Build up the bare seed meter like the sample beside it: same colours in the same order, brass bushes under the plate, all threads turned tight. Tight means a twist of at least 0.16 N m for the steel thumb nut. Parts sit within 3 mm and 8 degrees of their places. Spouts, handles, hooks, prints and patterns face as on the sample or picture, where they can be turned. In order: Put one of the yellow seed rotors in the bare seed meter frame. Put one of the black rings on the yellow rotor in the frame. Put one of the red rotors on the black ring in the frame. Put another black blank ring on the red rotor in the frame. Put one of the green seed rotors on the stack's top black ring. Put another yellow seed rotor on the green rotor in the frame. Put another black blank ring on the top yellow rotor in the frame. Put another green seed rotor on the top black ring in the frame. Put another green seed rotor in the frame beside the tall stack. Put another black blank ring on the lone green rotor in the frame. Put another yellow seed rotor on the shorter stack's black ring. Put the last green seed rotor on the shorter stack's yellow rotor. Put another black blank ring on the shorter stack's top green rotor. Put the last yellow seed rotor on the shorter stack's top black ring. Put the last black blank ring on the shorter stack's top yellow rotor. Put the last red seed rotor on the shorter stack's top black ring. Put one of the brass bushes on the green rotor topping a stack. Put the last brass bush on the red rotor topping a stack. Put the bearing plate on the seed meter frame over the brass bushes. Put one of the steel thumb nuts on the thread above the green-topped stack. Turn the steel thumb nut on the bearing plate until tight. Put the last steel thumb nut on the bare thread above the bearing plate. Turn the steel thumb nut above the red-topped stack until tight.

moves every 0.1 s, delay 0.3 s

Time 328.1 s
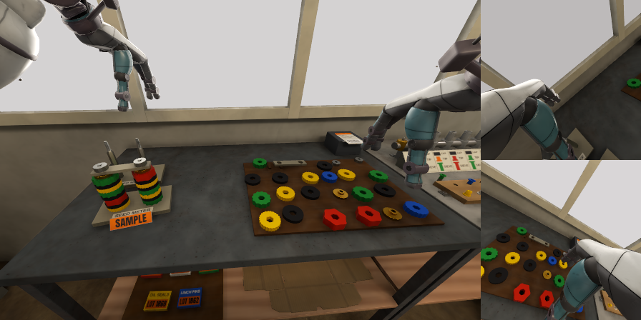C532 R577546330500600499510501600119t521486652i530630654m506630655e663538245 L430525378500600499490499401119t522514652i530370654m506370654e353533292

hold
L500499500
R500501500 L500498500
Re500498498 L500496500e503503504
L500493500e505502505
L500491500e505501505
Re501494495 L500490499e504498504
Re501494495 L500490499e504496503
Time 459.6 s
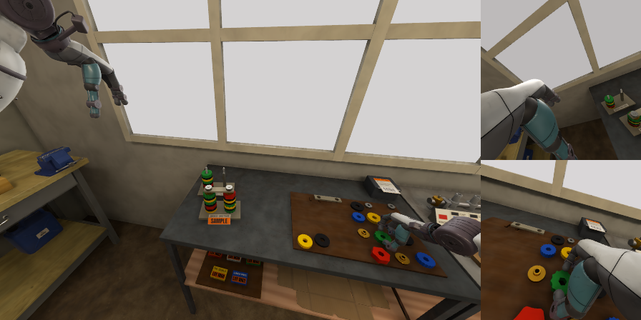C532 R645659362472596510534500594028t524524636i525591636m509554588e669558230 L400532387500600500507500400119t522514652i530370654m506370654e348552293

Ri501490496m500500496
hold
Rm500501497
hold
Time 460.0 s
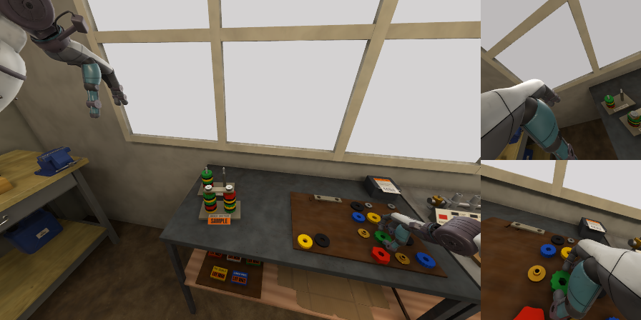C532 R645659362472596510534500594028t524524636i525591636m509554583e669558230 L400532387500600500507500400119t522514652i530370654m506370654e348552293

hold
R500493501m500501499
R497486502
R487479507e500494503
R474477512500499500500e499495509
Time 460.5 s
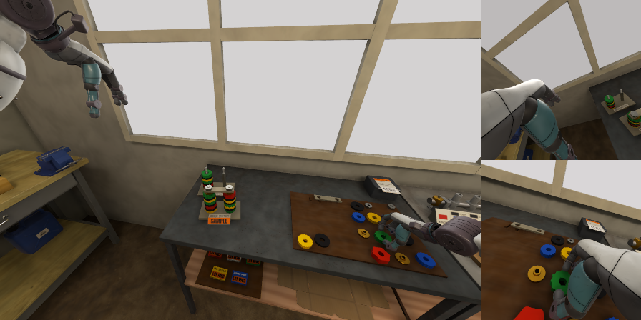C532 R645659362472596510534500594029t524524636i525591636m509555580e669558230 L400532387500600500507500400119t522514652i530370654m506370654e348552293

R461478520500497500500e497498519
R453483524499496500500
R448487527499495500500
R447488527500495500500
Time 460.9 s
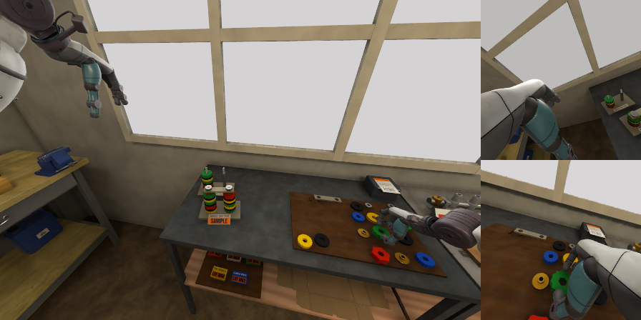C532 R642653364472596510534500594029t524524636i524591636m509556579e669556231 L400532387500600500507500400119t522514652i530370654m506370654e348552293

R447489526500494500500
R447488526500494500500e489503537
R447488527500495500500e487502539
R447489527500495500500e485502539
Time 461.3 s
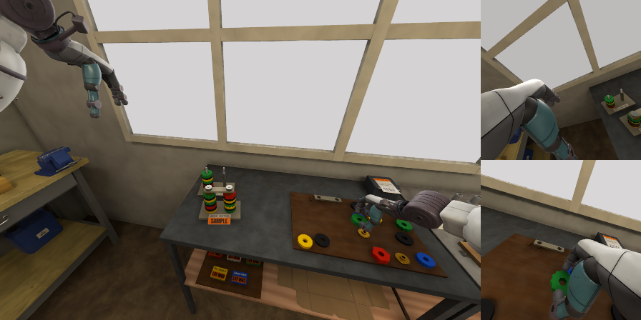C532 R623646374472596508529500596029t524524636i524591636m509556579e667558242 L400532387500600500507500400119t522514652i530370654m506370654e348552293

R447488528501495500500e483503539
R447489527501495500500e481503540
R447489526500495500500e479503540
R448488527500495500500e477502540
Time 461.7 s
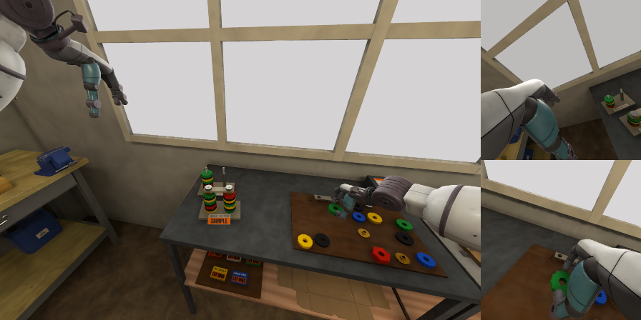C532 R599641386471596506520500598029t524524636i524591636m509556579e662559258 L400532387500600500507500400119t522514652i530370654m506370654e348552293

R448487527500495500500e475501540
R447491525500495500500e473501540
R447489526501495500500e471500539
R447488527501495500500e469499538
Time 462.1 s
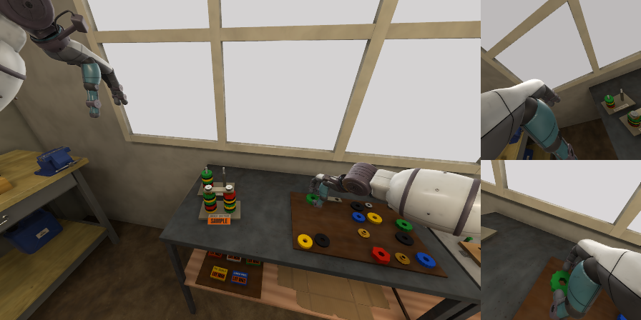C532 R578636397471596504513500599029t524524636i524591636m509556579e653560274 L400532387500600500507500400119t522514652i530370654m506370654e348552293

R447488527500495500500e467499538
R448489526500495500500e465499537
R448489527501495500500e463499535
R448487527501495500500t500512496i501490497e461498534
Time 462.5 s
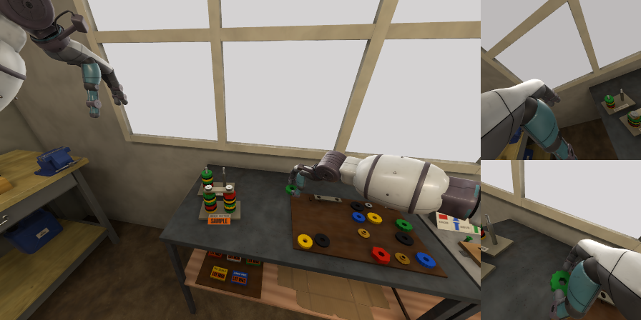C532 R556632407471596502506500600029t524524636i524591636m509556579e642560290 L400532387500600500507500400119t522514652i530370654m506370654e348552293

R447488526501495500500e459498533
R447489526500495500500e457498532
R447489527501495500500e455497530
R447489527501495500500e452498528
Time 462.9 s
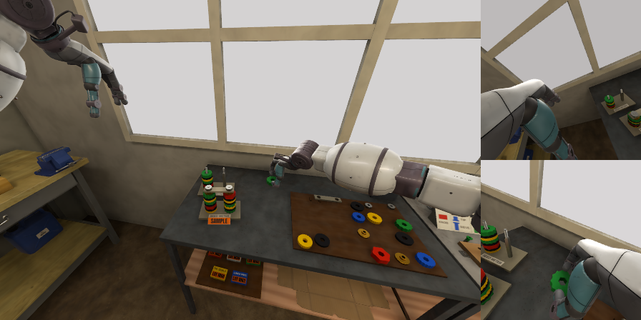C532 R538628417471596500500500600029t524524636i524591636m509556579e627559305 L400532387500600500507500400119t522514652i530370654m506370654e348552293

R447490526501495500500e450499526
R448491526500495500500e448499524
R451494525501496500500e448500522
R455495523501496500500e451501517
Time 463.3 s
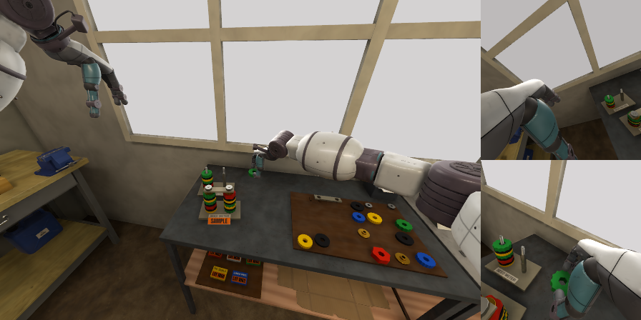C532 R514623429471596497491500600029t524524635i524592636m509556579e608558317 L400532387500600500507500400119t522514652i530370654m506370654e348552293

R467496517e463501511
R480498510501498500500e477501507
R492500504e490501503
R498499502
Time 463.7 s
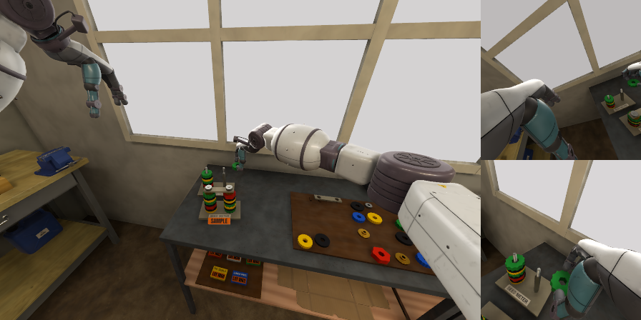C532 R494620439471596495485501599029t524524635i524592636m509556579e587558326 L400532387500600500507500400119t522514652i530370654m506370654e348552293

hold
hold
hold
hold
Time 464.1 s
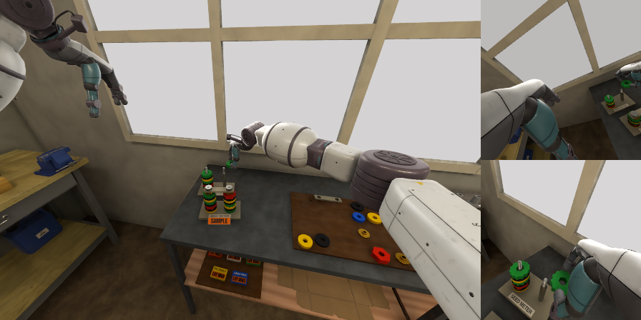C532 R488620442471596495483500598029t524524635i524592636m509556579e580558328 L400532387500600500507500400119t522514652i530370654m506370654e348552293

hold
hold
R491500499499501501500i501490498
R482501497
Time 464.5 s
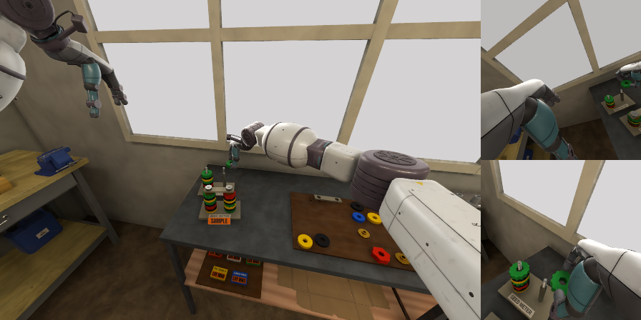C532 R488620442471596495483500599029t524524635i524592636m509556579e580559328 L400532387500600500507500400119t522514652i530370654m506370654e348552293

R474502496499501501500t500510497i501491498
R476503497499501500500
R483506498
R493511499
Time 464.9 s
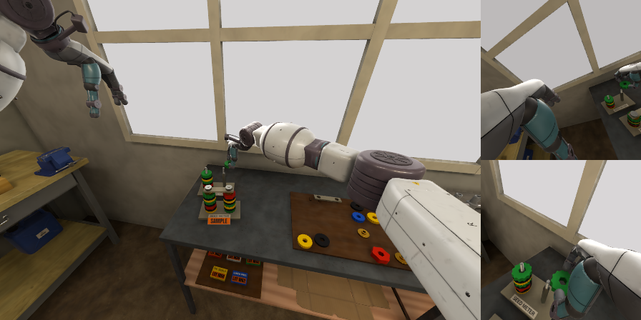C532 R486620441470595495483500599029t524525635i524592636m509556579e578559329 L400532387500600500507500400119t522514652i530370654m506370654e348552293

R499518499e497507500
R500523499e497509499
R500523500e497510499
R499519501e497510499
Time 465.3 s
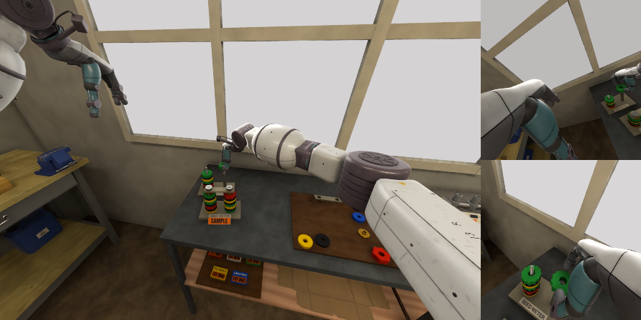C532 R478623440470595494484502599028t524525635i524592637m509556579e573560330 L400532387500600500507500400119t522514652i530370654m506370654e348552293

R500516501e497509499
R500517500e497509499
R501523500e496511499
R500529500
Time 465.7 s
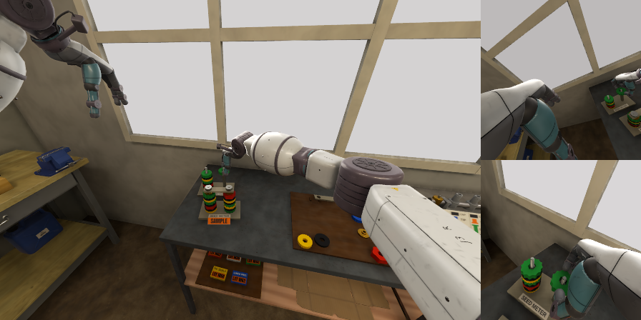C532 R477630440470595494484502599028t524525635i524593637m509556579e571564330 L400532387500600500507500400119t522514652i530370654m506370654e348552293

R500532501
R500531501
R500531500
R500530500
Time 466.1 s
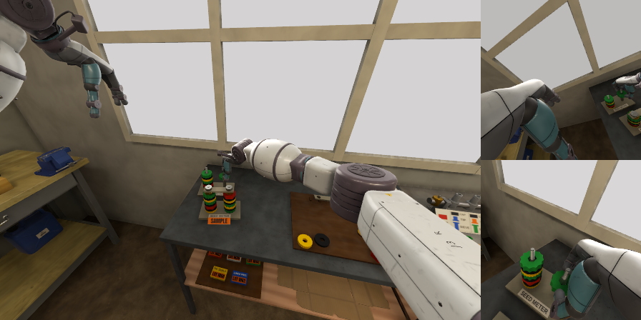C532 R477640440470595494484502599029t524525635i524592637m509556579e570569329 L400532387500600500507500400119t522514652i530370654m506370654e348552293

R500527501
R500521500e492508498
R500511500e495502500
Re498499500
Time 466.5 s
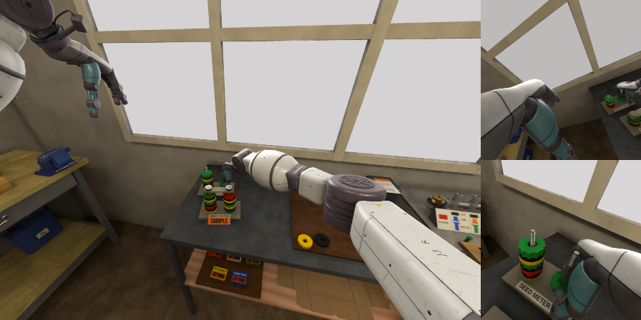C532 R477652440470595494484502599029t523524635i524592637m509556579e567576328 L400532387500600500507500400119t522514652i530370654m506370654e348552293

hold
hold
hold
Rt501505499i501496499
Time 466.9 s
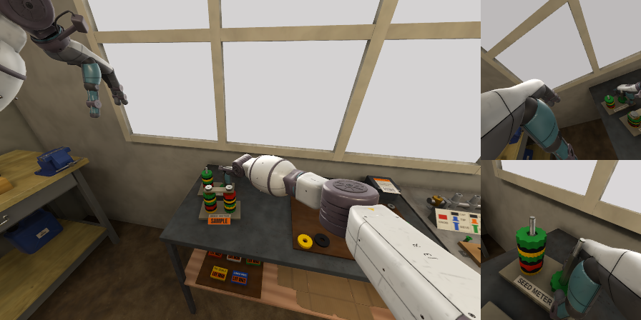C532 R478658440470595494484501599029t523524635i524592637m509556579e565578328 L400532387500600500507500400119t522514652i530370654m506370654e348552293

R500501500t500501500i500500501
Rt500499501i500501501
Rt498499502i499501502
Rt498499502i499502503
Rt499498504i499502504
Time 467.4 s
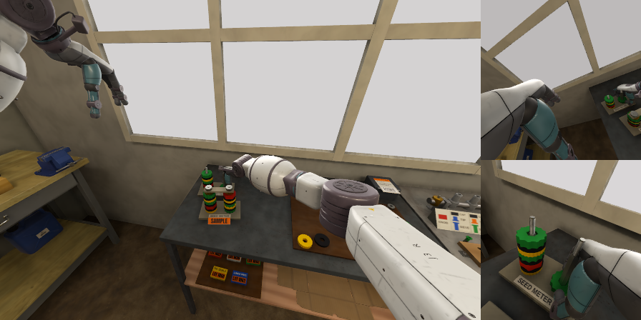C532 R478658440470595494484501599029t524524635i525592637m509556579e565578328 L400532387500600500507500400119t522514652i530370654m506370654e348552293

Rt499499503i499502504
Rt498499503
Ri500500501
hold
